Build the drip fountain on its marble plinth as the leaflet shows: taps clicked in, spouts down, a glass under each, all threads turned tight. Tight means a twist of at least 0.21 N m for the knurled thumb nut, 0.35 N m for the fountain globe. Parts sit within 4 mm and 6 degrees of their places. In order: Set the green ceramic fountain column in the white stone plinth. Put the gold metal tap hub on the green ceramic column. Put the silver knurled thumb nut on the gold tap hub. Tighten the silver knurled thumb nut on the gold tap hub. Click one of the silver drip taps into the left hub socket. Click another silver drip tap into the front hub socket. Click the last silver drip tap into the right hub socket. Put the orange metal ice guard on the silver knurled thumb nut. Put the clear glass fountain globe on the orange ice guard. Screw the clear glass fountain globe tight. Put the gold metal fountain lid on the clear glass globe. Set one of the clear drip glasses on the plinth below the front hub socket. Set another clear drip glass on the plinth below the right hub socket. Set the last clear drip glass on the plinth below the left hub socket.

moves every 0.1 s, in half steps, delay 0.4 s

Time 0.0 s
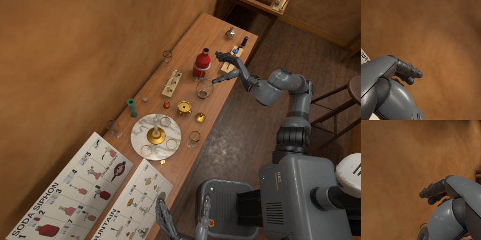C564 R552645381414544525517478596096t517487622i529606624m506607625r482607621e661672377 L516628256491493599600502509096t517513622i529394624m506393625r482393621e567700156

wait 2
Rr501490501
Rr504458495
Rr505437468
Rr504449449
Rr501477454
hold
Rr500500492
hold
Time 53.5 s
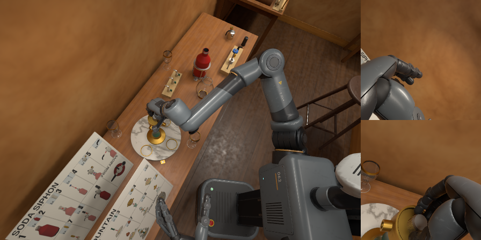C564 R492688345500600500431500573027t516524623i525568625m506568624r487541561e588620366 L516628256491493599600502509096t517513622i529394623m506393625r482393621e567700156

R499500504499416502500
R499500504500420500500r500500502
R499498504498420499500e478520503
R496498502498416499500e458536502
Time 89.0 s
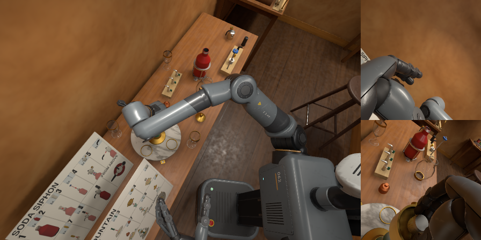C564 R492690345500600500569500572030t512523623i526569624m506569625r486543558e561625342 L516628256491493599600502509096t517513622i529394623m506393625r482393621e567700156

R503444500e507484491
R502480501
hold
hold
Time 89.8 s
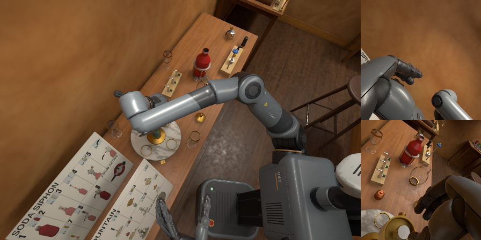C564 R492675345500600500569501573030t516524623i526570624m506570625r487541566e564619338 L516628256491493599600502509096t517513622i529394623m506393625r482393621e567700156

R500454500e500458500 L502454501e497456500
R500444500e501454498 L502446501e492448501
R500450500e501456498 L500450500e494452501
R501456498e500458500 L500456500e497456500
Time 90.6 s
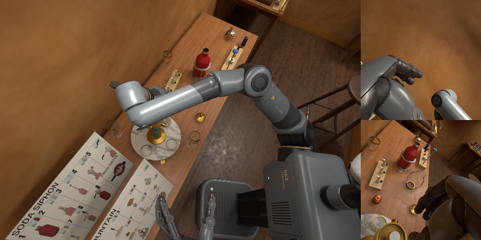C564 R492662345499600500569501573030t516524623i526570624m506570625r487541566e564608338 L516615256491493599600502509096t517513622i529394623m506393625r482393621e566687157

R500460500e500460500 L501460498e500460500
R500464500e500462500 L500464500e503464500
R500472500e499462502 L500472500e508468499
R500486500e499476502 L500486500e508482499
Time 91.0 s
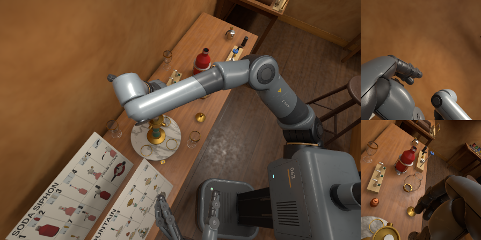C564 R492653345500600500569501573030t516524623i526570624m506570625r487541566e564599338 L516606256491493599600502509096t517513622i529394623m506393625r482393621e566678156

hold
hold
hold
hold
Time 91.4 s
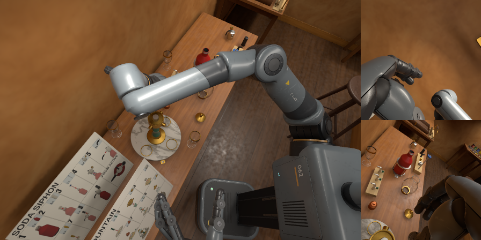C564 R492645345500600500569501573030t516524623i526570624m506570625r487541566e564590338 L516599256491493599600502509096t517513622i529394623m506393625r482393621e566670156

R509530540508490516500t501498501i500502500m500502500
R515566578517480531500t501495501i500505500m500505500
R520588592517478533500
R518596585517478534500t500497500e552522586
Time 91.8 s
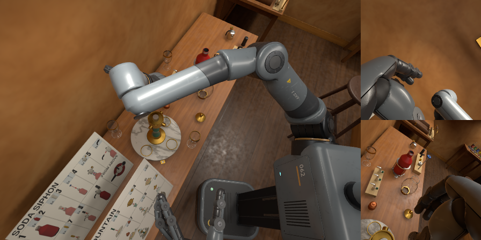C564 R492645345500600500569501573030t516524623i526570624m506570625r487541566e563589338 L515598256491493599600502509096t517513622i529394623m506393625r482393621e567670156

R513604571515480532500e546554594
R511606554515482529500e542588596
R511584539510486523500e540608589
R511552531508492516500e537600569 L500498500
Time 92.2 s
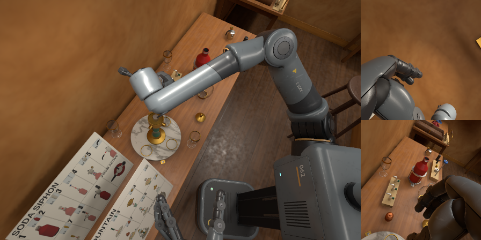C564 R493657359482598509560504580037t517520624i526574625m506574625r487541566e573588351 L516598256491493599600502509096t517513622i529394623m506393625r482393621e567670156

R514536531506496512500e533582549
R515538527506496512500e530572536
R512538524506496512500e531562529
R514546531506494512500e539564528
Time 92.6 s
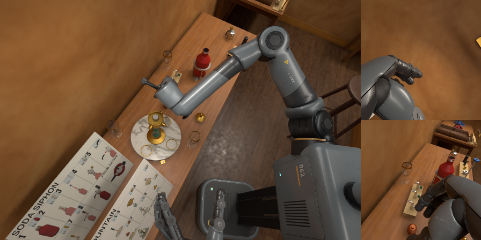C564 R495678372462591516548505588040t517519624i526575625m506575625r487541566e582605370 L515598256491493599600502509096t517513622i529394623m506393625r482393621e567670156

R521560544506492515500e551574529
R529568553508492516500e562578528 Le500500500
R536568558509494517500e567576522 Le496502502
R537570557509494517500e572578515
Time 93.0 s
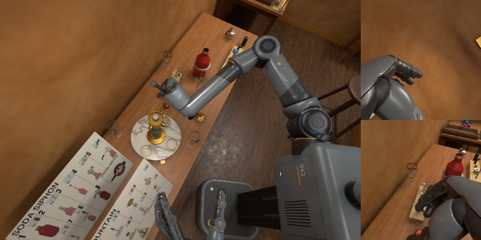C564 R498686378454587519545505589040t517519624i526575625m506575625r487541566e588621379 L516598256491493599600502509096t517513622i529394623m506393625r482393621e567670156

R537570557508494516500e577576509
R544576557508494516500e580578501
R550580559509494517500e585582492
R556586561509492517500e590592479
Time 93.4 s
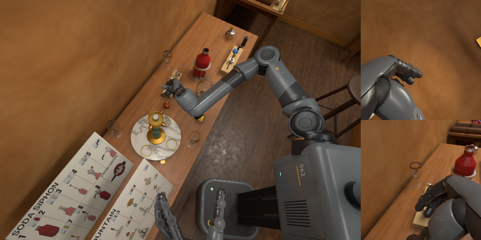C564 R503700389444580521539503592040t517519624i526575625m506575625r487541566e601637384 L516598256491493599600502509096t517513622i529394623m506393625r482393621e567670156

R559590558509492517500e591600464
R543562539506496512500e562570469
R519526512
hold
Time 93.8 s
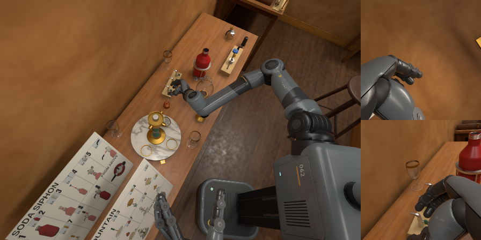C564 R512715402434571523534501594040t517519624i526575625m506575625r487541566e618654384 L515598256491493599600502509096t517513622i529394623m506393625r482393621e567670156

hold
hold
hold
hold
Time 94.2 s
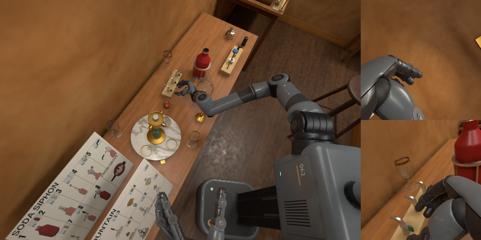C564 R521727411427565523530500595040t517519624i526575625m506575625r487541566e631667379 L516598256491493599600502509096t517513622i529394623m506393625r482393621e567670157

R503500500
hold
R500500500
hold
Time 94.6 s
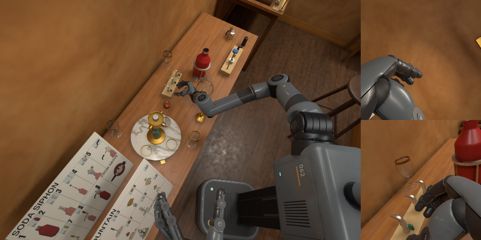C564 R521728410427565524531500595040t517519624i526575625m506575625r487541566e631668379 L516598256491493599600502509096t517513622i529394623m506393625r482393621e567670156

hold
R479522524502500501500t500506500i500495500m500495500e486542479
R457544545e470576457
R452550542501502498500m500495500e460576451
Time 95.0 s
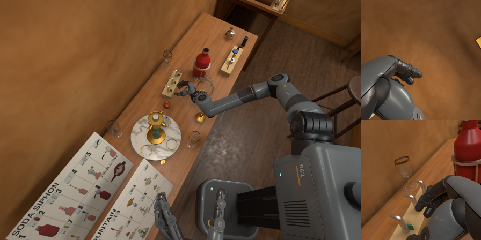C564 R521728410427565524531500595040t517519624i526575625m506575625r487541566e631668379 L516598256491493599600502509096t517513622i529394623m506393625r482393621e567670156

R458540531t500504499m500498499e457562454
R467532517t501512497i500495499m500494498r500500498e465548460
R477522507t500502500i500499500m500498500r500499500e472534468
R488512503t500508498i500496499m500496499r500500499e485518481
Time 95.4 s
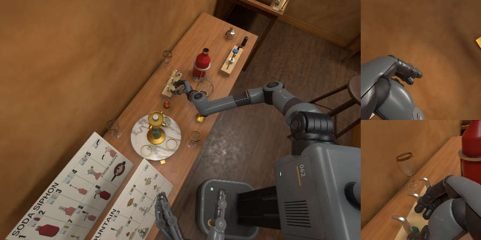C564 R516734416427565524531499595031t517524624i526571625m506571625r487541566e628676375 L516598256491493599600502509096t517513622i529394623m506393625r482393621e567670156

Rt499494501i500501500m500502501r500500501
Ri500501501
Ri500502501m500503501r500500501
Rt500501501i500499501m500498501
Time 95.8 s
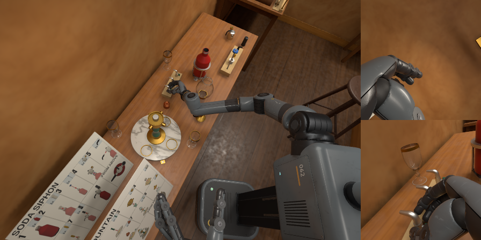C564 R509740420428565524531499595020t517530623i525568624m506566624r487540566e620686366 L516598256491493599600502509096t517513622i529394623m506393625r482393621e567670156

Rt500504500i499495500m500495500
Rt500505500i499494500
Rt500505500i499493500m500494500
Ri499494500m500495500
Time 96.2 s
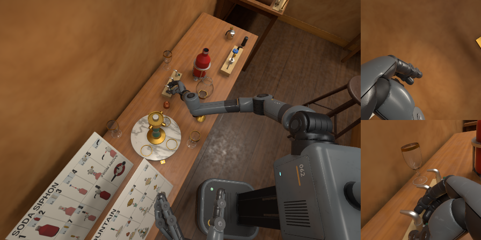C564 R509741420428565524531499595026t516526623i525569625m506568624r487540566e619687366 L516598256491493599600502509096t517513622i529394623m506393625r482393621e567670156

Rt500504500i499494500m500495500
Rt500504500i499493500m500494500
Rt500499500m500499500
Rt501504499i500497499m500498499
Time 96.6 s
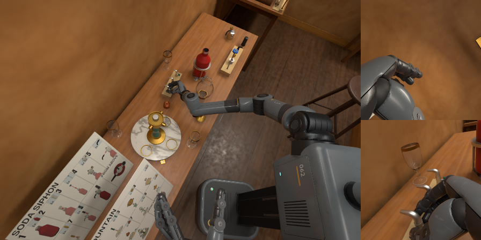C564 R509741420428565525531499595014t517532623i525562625m506561625r487540566e619687366 L516598256491493599600502509096t517513622i529394623m506393625r482393621e567670156

Rt501509497i500497498m500497498r500500497
Rt501510497m500497498
Rt501510497i500495498m500495498r500500497
Rt501509498r500500497
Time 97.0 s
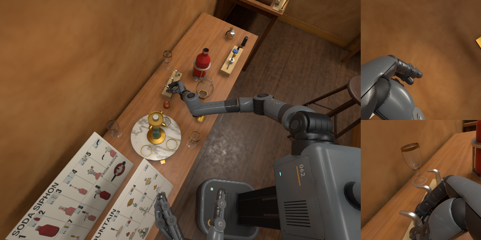C564 R509740420428565525532499595010t516531624i524556626m506559625r487540566e619687366 L516598256491493599600502509096t517513622i529394623m506393625r482393621e567670156

Rr500500497
Rr500500497
hold
R500494500r500501497
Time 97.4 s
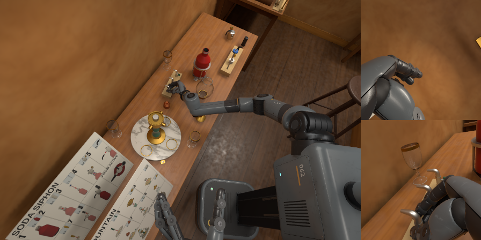C564 R509741420428565525531499595008t517533623i524557625m506558625r487540563e619687366 L516598256491493599600502509096t517513622i529394623m506393625r482393621e567670156

R500488500e505506494
R500484500e506510489
R500482500r500501498e506506492
R500476500
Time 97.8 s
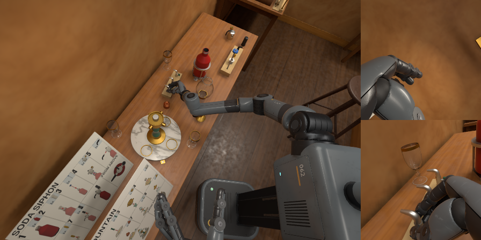C564 R509741420428565524531499595008t517533624i524557625m506558625r487540560e619687366 L516598256491493599600502509096t517513622i529394623m506393625r482393621e567670156

R501476498
R500484500
hold
hold
